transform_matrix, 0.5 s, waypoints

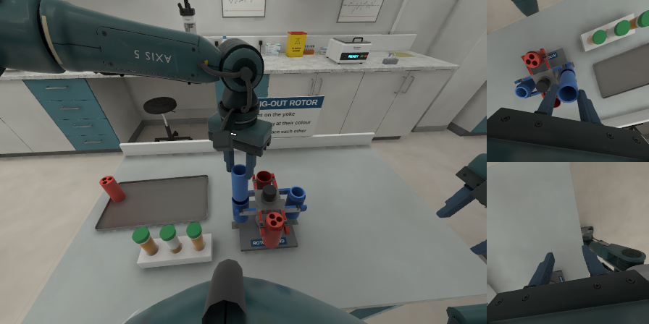R 240 -384 233, 0 0 -100, -100 -1 0, 53. L 403 -18 238, 0 0 -100, 53 85 0, 38. Base. Camera 113 -6 521, 74 -5 -67, -7 -100 0
right matrix: 0.006 -1.000 -0.001 0.240 -1.000 -0.006 0.002 -0.384 -0.002 0.001 -1.000 0.233; gripper: 0.053
left matrix: -0.850 0.527 -0.004 0.403 0.527 0.850 0.002 -0.018 0.005 0.000 -1.000 0.238; gripper: 0.038
base: 0.000 0.000 0.000

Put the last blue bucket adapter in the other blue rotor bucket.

left matrix: -0.850 0.527 -0.004 0.404 0.527 0.850 0.002 -0.019 0.004 0.000 -1.000 0.229; gripper: 0.032
